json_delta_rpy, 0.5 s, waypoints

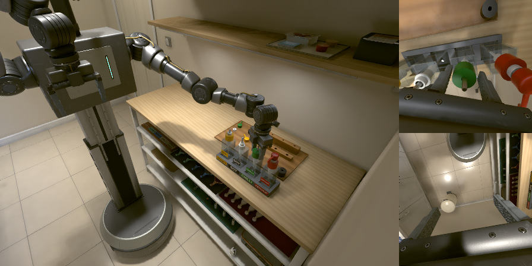R 373 -103 510, 0 0 -100, 0 100 0, 110. L 681 445 168, 0 0 -100, 92 -40 0, 52. Base. Camera 1028 -198 819, -60 51 -61, 66 75 -2

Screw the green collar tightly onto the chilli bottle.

{"right": {"position": {"x": -0.1, "y": -0.1, "z": -0.1}}, "left": {"position": {"x": -0.8, "y": 0.3, "z": -0.1}, "rotation": {"roll": -0.2, "pitch": 0.1, "yaw": 62.6}}}
